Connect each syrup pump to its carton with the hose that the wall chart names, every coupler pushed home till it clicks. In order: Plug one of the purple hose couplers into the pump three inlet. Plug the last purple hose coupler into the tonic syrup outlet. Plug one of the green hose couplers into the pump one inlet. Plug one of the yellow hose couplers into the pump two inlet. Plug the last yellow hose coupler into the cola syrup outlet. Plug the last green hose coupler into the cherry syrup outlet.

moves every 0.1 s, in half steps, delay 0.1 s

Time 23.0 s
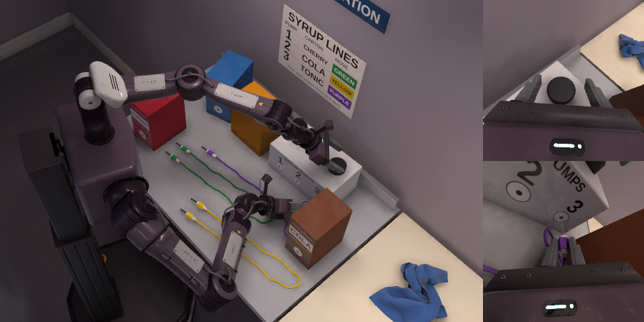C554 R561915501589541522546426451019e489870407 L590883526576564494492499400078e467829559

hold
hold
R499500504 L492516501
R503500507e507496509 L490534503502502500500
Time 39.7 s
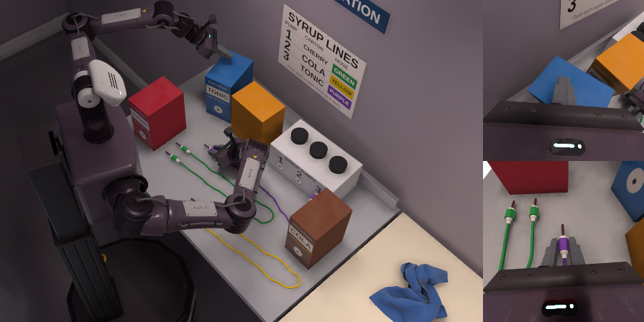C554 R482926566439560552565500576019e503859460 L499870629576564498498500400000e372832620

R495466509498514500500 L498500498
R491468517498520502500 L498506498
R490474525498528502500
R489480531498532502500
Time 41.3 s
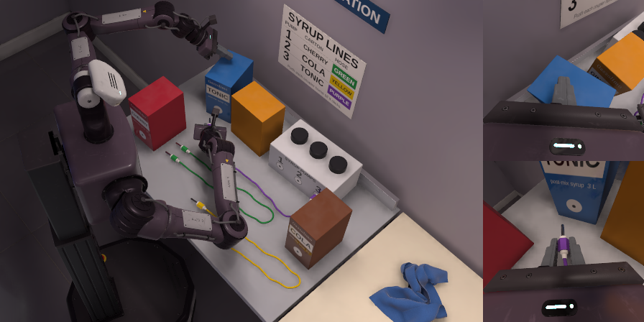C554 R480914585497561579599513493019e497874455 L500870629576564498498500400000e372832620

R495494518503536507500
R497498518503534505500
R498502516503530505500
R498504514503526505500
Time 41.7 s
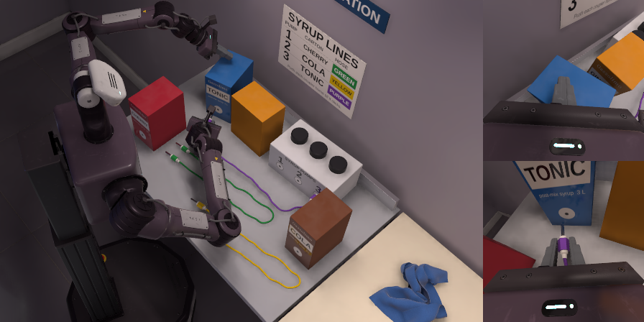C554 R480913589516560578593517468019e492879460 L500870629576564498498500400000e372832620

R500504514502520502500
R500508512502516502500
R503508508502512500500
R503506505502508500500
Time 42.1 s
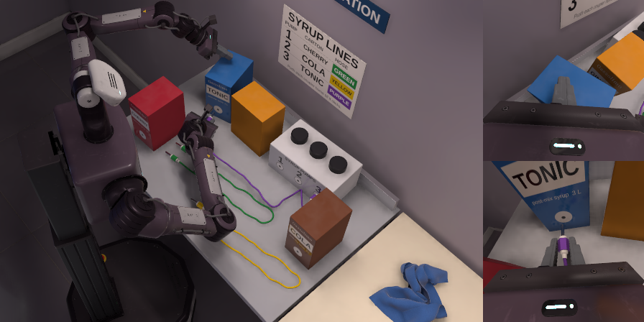C554 R480915593528559575585521452019e489881465 L500870629576564498498500400000e372832620

hold
hold
hold
hold
R500498502 L498508498502498500500
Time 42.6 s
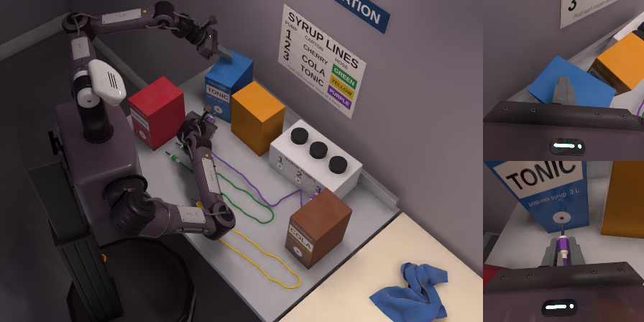C554 R480915594530559575584521450019e489881466 L500870629576564498498500400000e372832620

R503498507498502498500 L496518497
R505498509 L496522497
R505498507 L498520498500500498500
R503498505 L499518496
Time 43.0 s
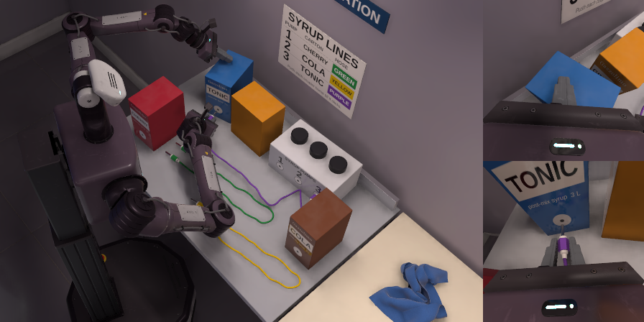C554 R481915596531559574584520449019e488880468 L499875629576564499499500400000e372832620

R503498505 L499516494
R505498507 L497522493
R507498509 L495528495
R508500511 L492530497
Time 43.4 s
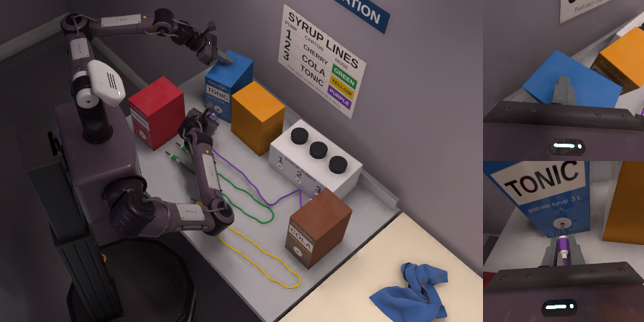C554 R482915597531559574584520449019e488880469 L500876628578562500499501400000e371833620

R508500515
R512498518
R514496518502500500500
R517496521504502501500
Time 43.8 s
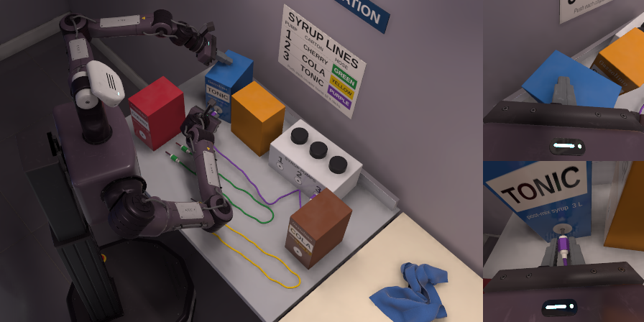C554 R484915600531560574584520449019e487879472 L499876628579561500499501400000e370833620

R523494524504504501500
R527490526
R532490531504506499500
R525492524
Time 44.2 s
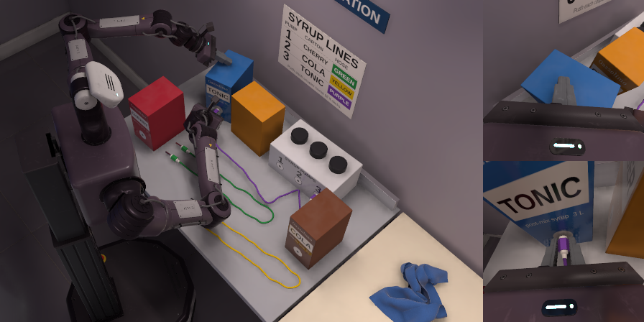C554 R486915604530560574583521449019e486878475 L499876628579561500499501400000e370833620

R512494516504502499500
R500496502502500498500
R491498491
hold
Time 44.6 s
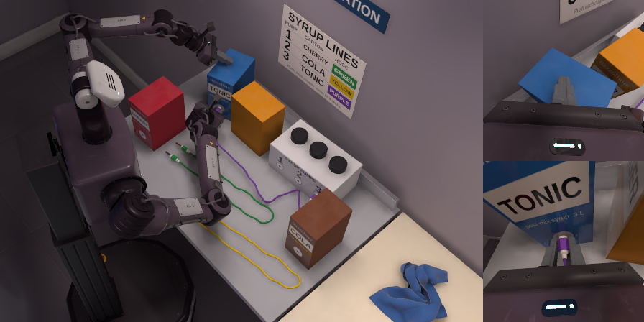C554 R488915605531559574583521449019e486877476 L500876628579561500499501400000e370833620

R491498491500498500500
hold
hold
R500496500500498500500
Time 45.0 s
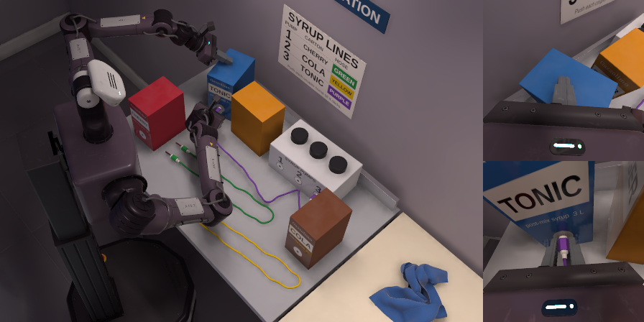C554 R488915605531559575584521449019e487877476 L500876628579561500499501400000e370833620

R509494507502498498500
R514492512504500499500
R516490514
hold
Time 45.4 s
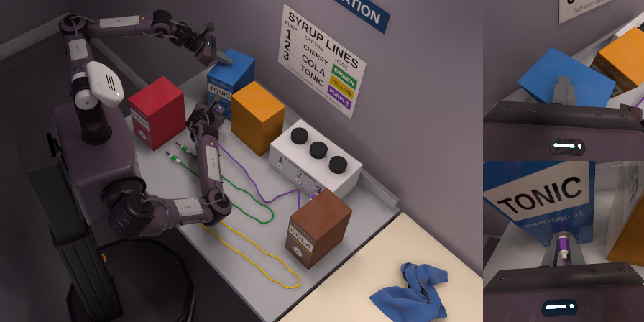C554 R488915606530559575584520451019e486877476 L499876628579561500499501400000e370833619

hold
R511492510
R509494509504502499500
R505496507
R502498502502500498500
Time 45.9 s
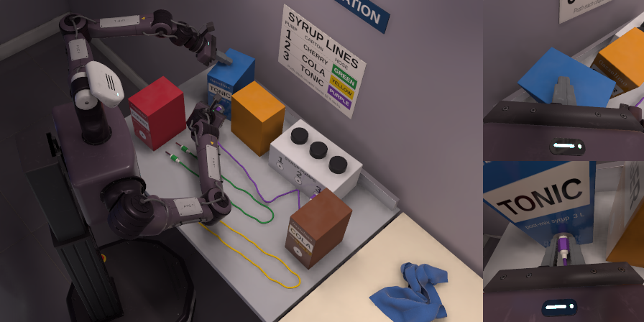C554 R488915606530559575584520450019e486877477 L499876628579561500499501400000e370833620

hold
hold
hold
R500498500 L496514501
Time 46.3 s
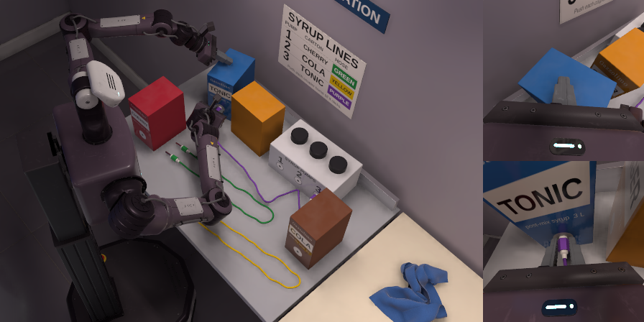C554 R488915606530559575585520450019e486877477 L499876628579561500499501400000e370833620

R500498498500500500515 L497496504
L500478502
R498498498 L500460498
R495492491 L497456493
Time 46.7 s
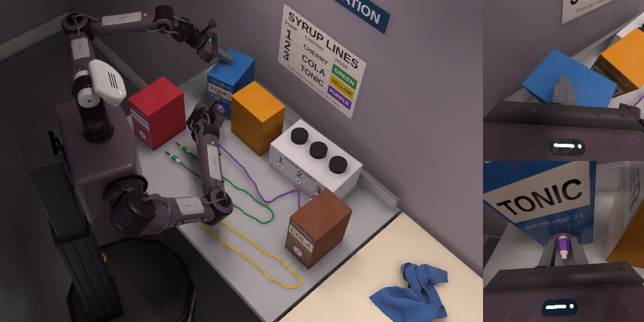C554 R489915606530559575584520450033e487877476 L500873629577564499499500400000e371833620

R494482483 L497462493
R495476479 L499478496
R495476479500500500506
R493478481498496500500
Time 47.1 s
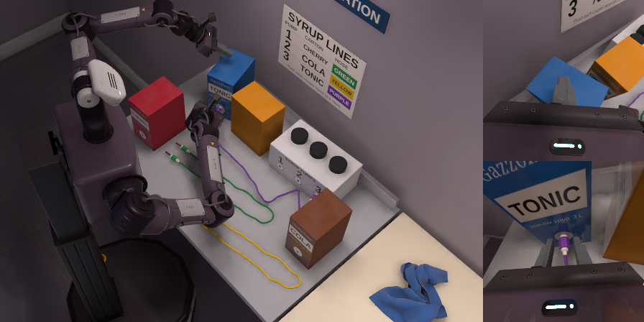C554 R487911603530559575585520451040e488877474 L499867629577564500499501400000e372832620

R491480480498490498500e504506486
R487482478501484496500
R484484471499480496500
R477486466499474496500
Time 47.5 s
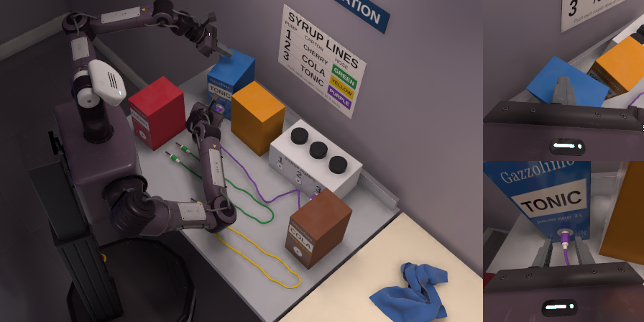C554 R485907599524559577589518458040e490878470 L499867629577564499499500400000e372832620

R475488466499468496500 L499498496
R475492466499464496500
R473494466499464494500
R473498466499464494500
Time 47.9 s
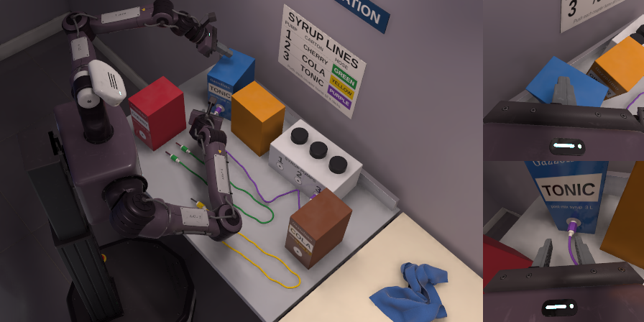C554 R480905591507559580597514481040e493877462 L499867629577564500499501400000e372832620

R475500466499464496500
R477502466499464496500
R474502468499464494500
R474506468499464494500
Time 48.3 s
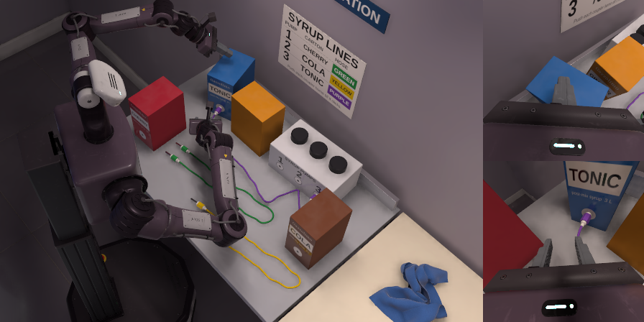C554 R474906584487560579599509509040e497874456 L499867629577564500499501400000e372832620

R477506466501464496500
R477508466501464496500
R475508466501464496500
R475510466501464496500
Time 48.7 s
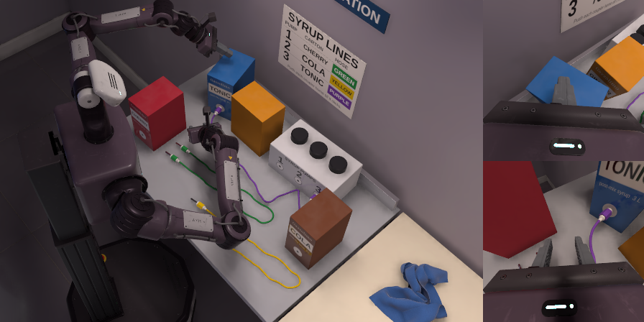C554 R469907577469561573593505536040e499871453 L499867629577564500499501400000e372832620

R475510464501464496500e504490503
R475512464501464496500
R477514466501466496500
R478514471501470496500
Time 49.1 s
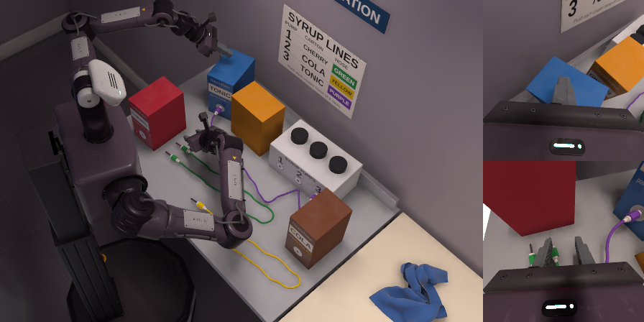C554 R464910570452562562580502560040e501868452 L499867629577564500499501400000e372832620

R481514475500474498500
R487514480500478498500
R490512484500482498500
R494510489500488498500
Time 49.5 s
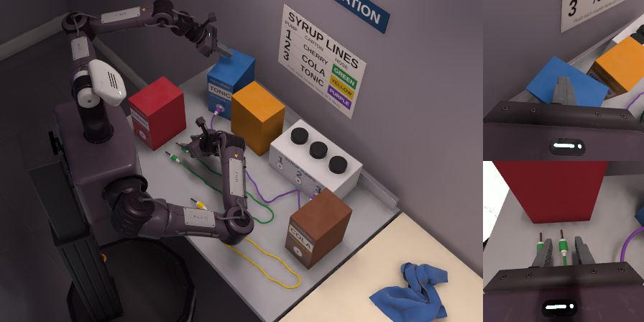C554 R460914565442563552567500574040e502866454 L499867629577564500499501400000e372832620

R497508493500494498500
R499502496500498500500
R498498498
hold
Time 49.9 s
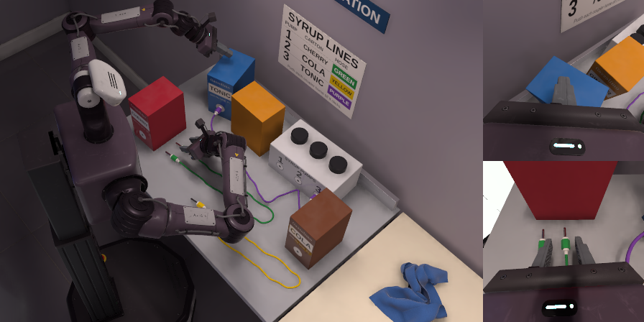C554 R460915565440563550564500577040e502865455 L499867629577564500499501400000e372832620

hold
R491504505
R486510510
R486520512502498500500
R489528508
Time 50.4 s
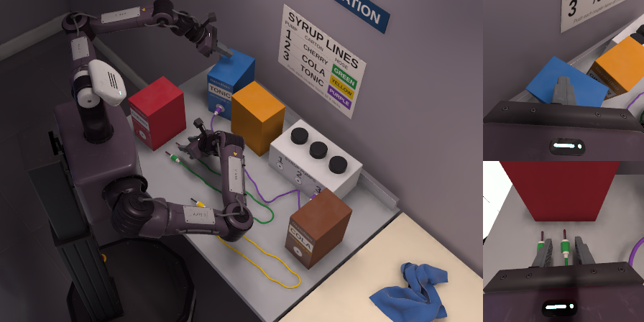C554 R458917566440563550564500577040e501866457 L499867629577564500499501400000e372832620

R492528503
R496526499
R498520498
R498516498
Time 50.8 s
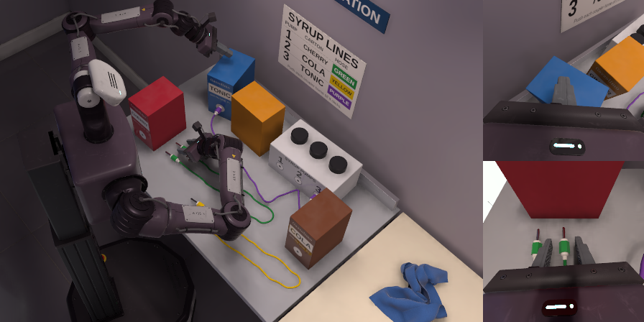C554 R457923568440562550563500577040e500868459 L499867629577564500499501400000e372832620

R498512498
R498506498
R500502498
hold
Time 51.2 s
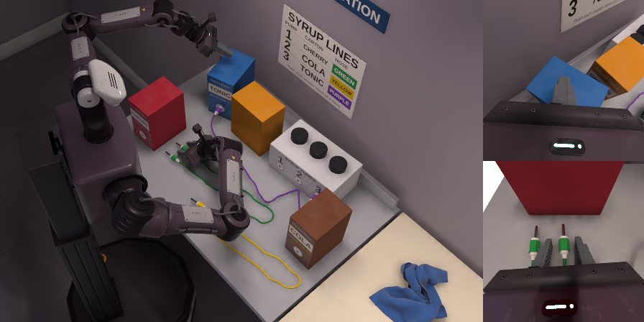C554 R457926568440563550563500577040e499869459 L499867629577564500499501400000e372832620

R498498498500500500460
hold
hold
hold
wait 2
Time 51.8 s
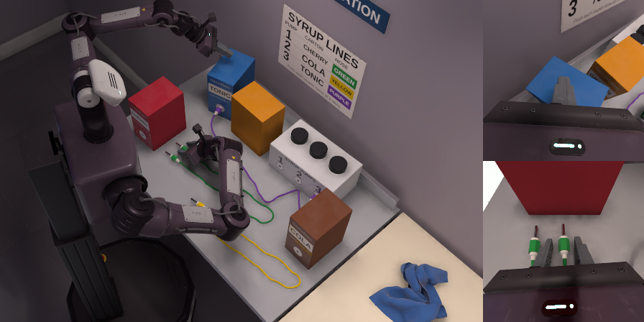C554 R457926568440563549563500577031e499869459 L499867629577564500499501400000e372832620

hold
hold
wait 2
R503484496500504500500 L505498491500504502540
R507470495500510500500 L513498480499508504540
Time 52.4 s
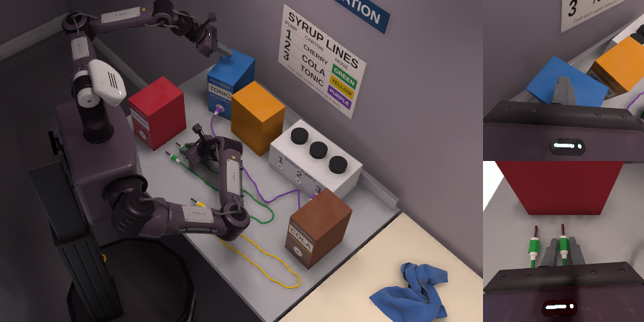C554 R457925568440563550564500577019e499869459 L499867629577564499499500400000e372832620

R516464490502516500500 L523498465501512506540
R527460484502520500500 L535498453503516507540
R542460478502526500500 L547498438503518507540
R552464475502530500500 L555498429501520508540e576474507
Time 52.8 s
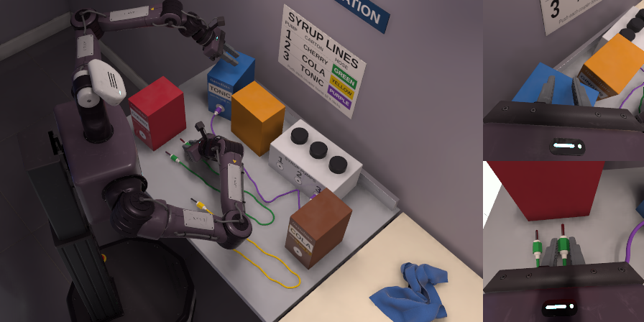C554 R462917566447562558574499568019e501869452 L506867621573568492488501401038e379830622

R556470474502534500500 L560496424503522510533
R559474472502534500500 L562494422503522508500
R561478472502534500500 L560500422503520508500
R560482474502536500500 L560500424503520508500
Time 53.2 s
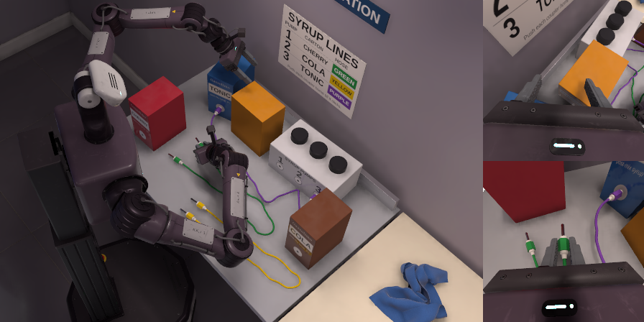C554 R475911560464561570589499546019e501869438 L520867604566573481472501404078e397824622

R558484474500536500500 L560502422503520508500
R558484474500536500500 L560504422505520509500
R556488474500536500500 L562506422505522509500e597476459
R557490472502534500500 L562510422505520509500e596478451
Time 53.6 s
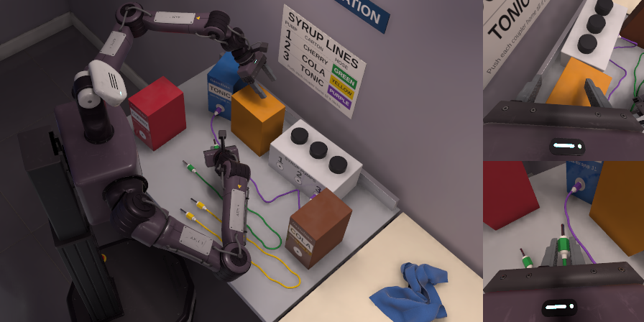C554 R488908555484561578598499520019e499868426 L534868587557578473457501410078e418819618

R557490472502534500500 L560514424505520507500e593486445
R557492472500536500500 L557520425505520507500
R555496472498536500500 L557524427503520507500
R555498472500536500500 L552528431503518507500
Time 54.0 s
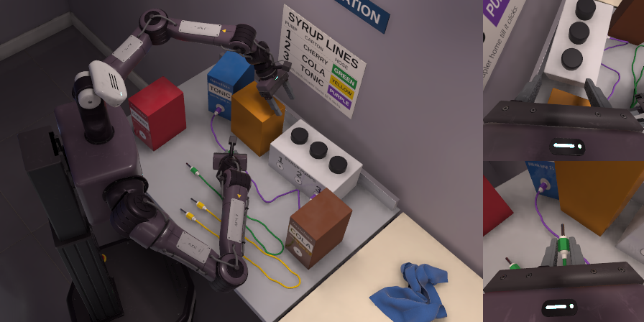C554 R502906549506561579600500493019e497868418 L548872570547582468443501418078e438816606

R555500472500536500500 L545530442505516507500
R553502469500534500500 L537530453505514505500
R553506467498534500500 L525530465504512503500
R551512467498536500500 L516528476502510502500
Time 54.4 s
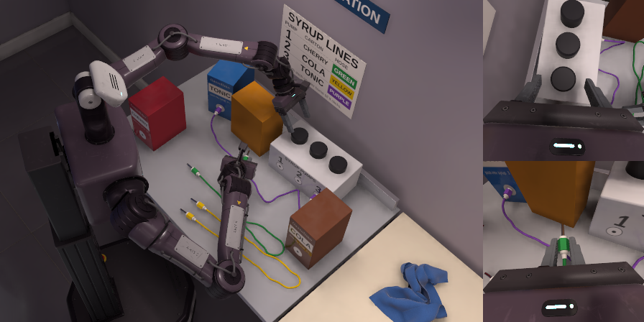C554 R514907542526561575594500466019e494868414 L558880558538586465433500426078e453816589

R553514467498536500500 L508520487502506502500
R551518467498534500500 L501514494502504500500
R542520472500530500500
R536520477500526500500
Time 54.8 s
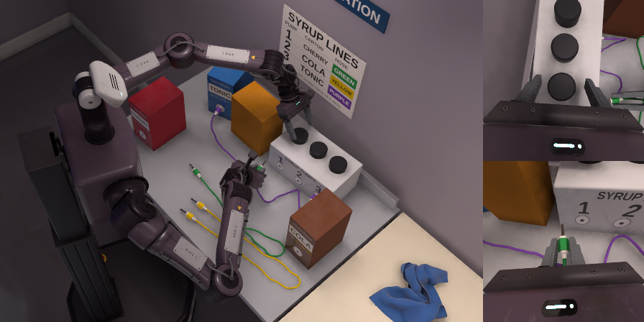C554 R526910534545562564582500443019e493869411 L560884555535587465429500429078e458818582

R529518484500520500500 L496498501
R519516493500516500500
R510512497500512500500
R504508501498506500500
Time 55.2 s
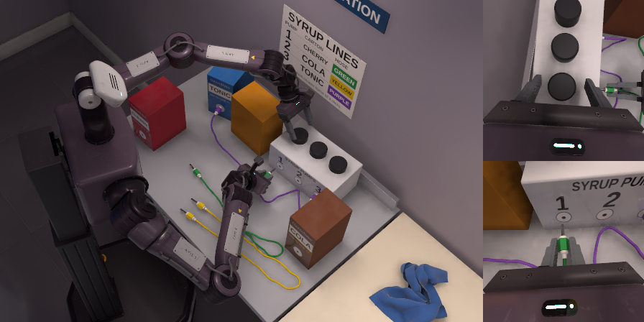C554 R532915531554562557573501431019e492871412 L560884555536587465429500429078e458819582

R502502500
hold
hold
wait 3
R497498504 L494500501
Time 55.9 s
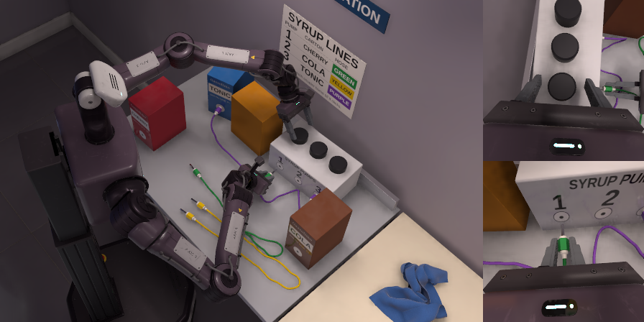C554 R533915531555563556571500430019e492871413 L560884556536586465429500429078e458819583

hold
L494500501
hold
hold
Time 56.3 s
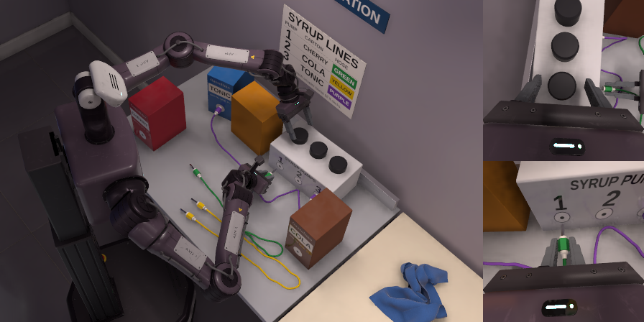C554 R533915532555563556571500430019e492871413 L560884556536586465429500429078e458819583

R500498502500502500500 L496516501
R505498507 L495532503
R507498509 L495534503
R505498509 L496528501500500500460
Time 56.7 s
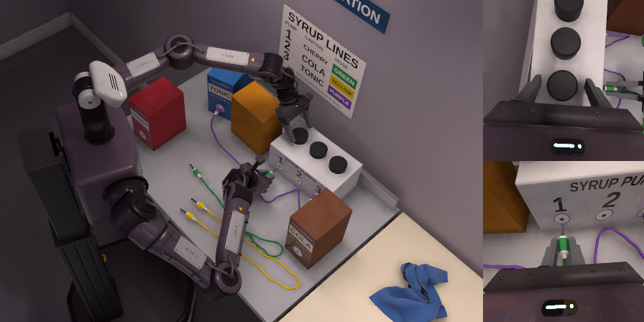C554 R534915533555563555571500429019e492872414 L560889556535587465429500429078e458821583

R505498507 L496518501500500500460
R503498507 L496508499500500500460
R503498507
R505498507 L494500499500500500460
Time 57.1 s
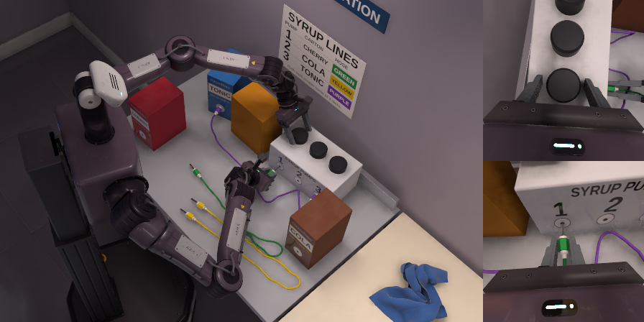C554 R535915535555563555571500429019e493872416 L560893556535587464429500429067e458823584

R509498509 L494498499500498500460
R510498512 L492498499500500500490
R512496514502500498500 L492498497500500500490
R514494514 L492498497500500500490
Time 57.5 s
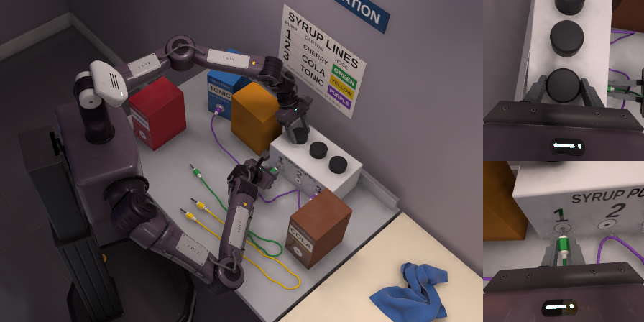C554 R538915537555563555571500430019e494872418 L560893556535587464429500429060e458823584

R520492517502502498500
R521488519504504499500
R527486522
R527486520 L492498497
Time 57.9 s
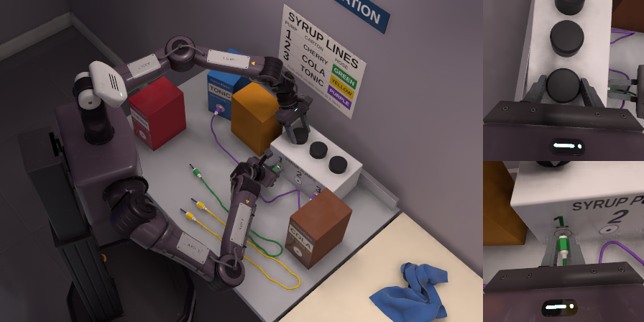C554 R540915539554563555571501429019e495873421 L560893556535587465429500429060e458823584

R518488515
R516490512503502494500
R509494507
R504496503503500496500
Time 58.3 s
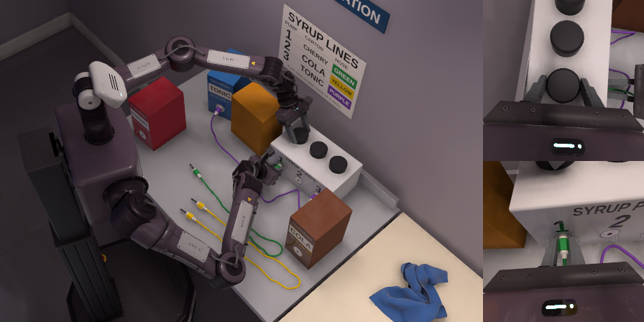C554 R541915540554563555571501429019e495873423 L560893556536586464429500429060e458823583

R502496500
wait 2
R500496502
R498498502502500500515
hold
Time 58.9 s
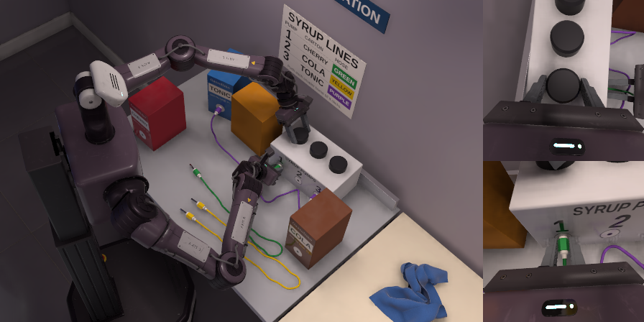C554 R541915540555563555571500430019e495873422 L560893556536586465429500429060e458823584

hold
R498498500500500498500
hold
hold
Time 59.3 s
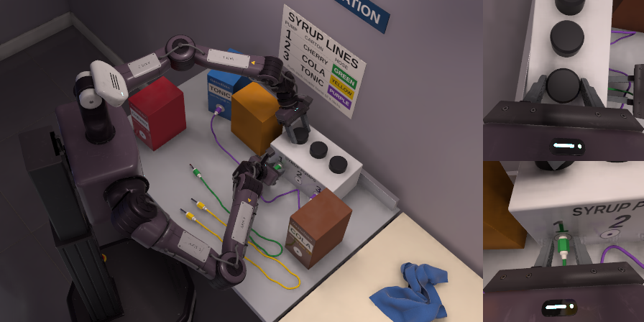C554 R541916540555563556571501429034e495873422 L560893556536586465429500429060e458823584

R496496499
R492490497
R489482492
R486476486
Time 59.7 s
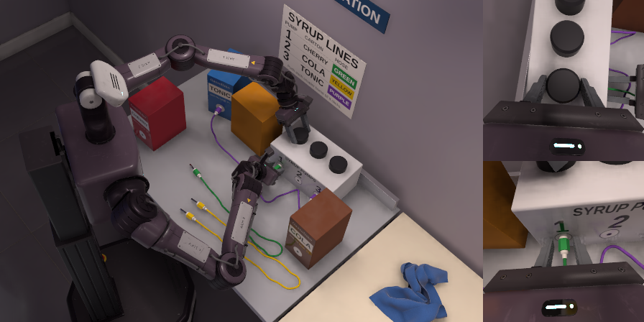C554 R541914540555562556571501430034e495873422 L560893556536586465429500429060e458823584

R484474486500500500506
R484478488500496500500
R481482489500490500500
R475484488500484500500
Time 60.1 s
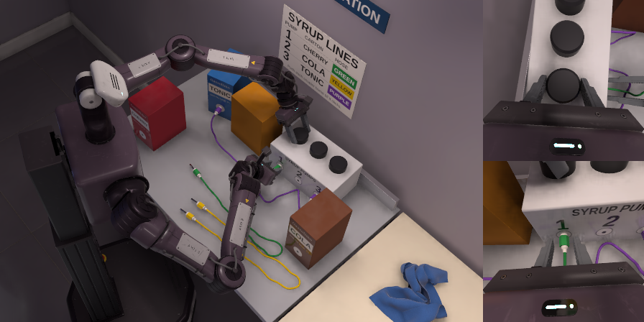C554 R538910537553562557573501431034e495871419 L560893556536586465429500429060e458823584

R470484486498480500500
R462486482498474500500
R455488479500468500500
R451492479500464500500
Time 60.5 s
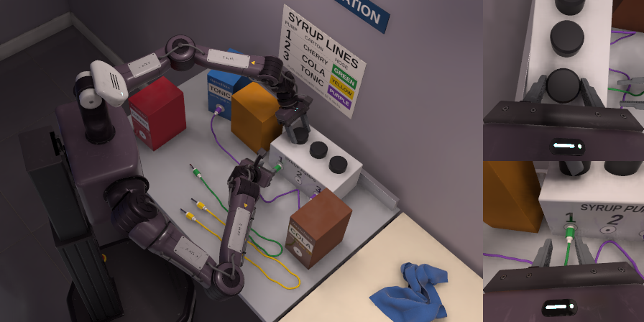C554 R531907534543563565584500445040e494868412 L560893556536586465429500429060e458823584

R449494478498464498500
R449496478498464498500
R447496476500464500500
R447498476500464500500
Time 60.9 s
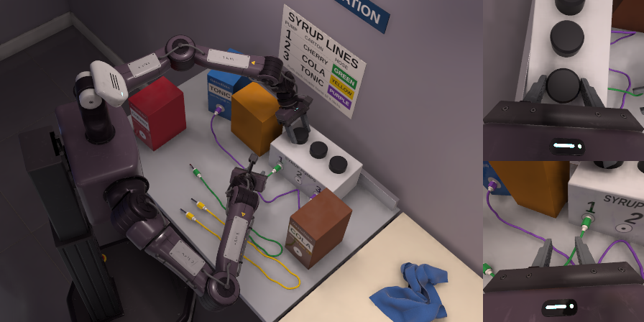C554 R520906529524563574595499470040e491863403 L560893556536586465429500429060e458823584

R449500478498464500500
R449500478498464500500
R449500476500464500500
R449502474500464500500
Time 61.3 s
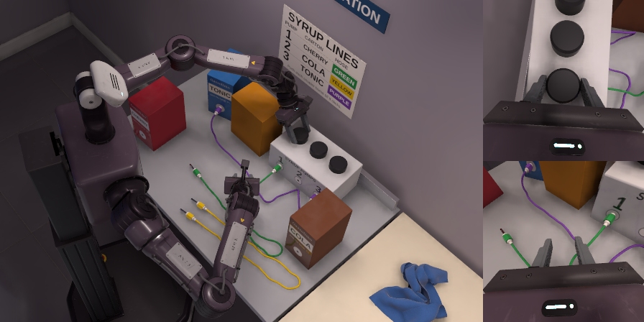C554 R509906523503563577600499497040e488859397 L560893556536586465429500429060e458823584

R449504474498464500500
R449504474498462500500
R451504477498462500500
R451506475498464500500
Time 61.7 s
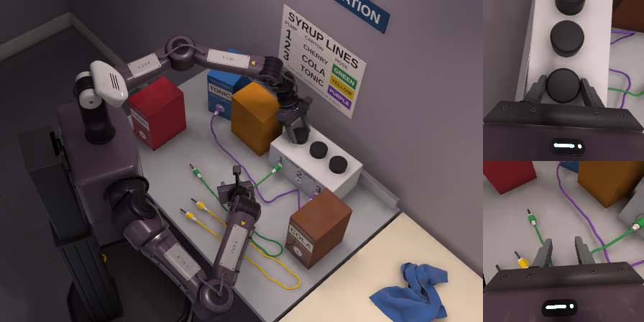C554 R498907518481564574597499526040e487856395 L560893556536586465429500429060e458823584

R451506475498464500500
R451508475498464500500
R451510475498464500500
R453512473498464500500
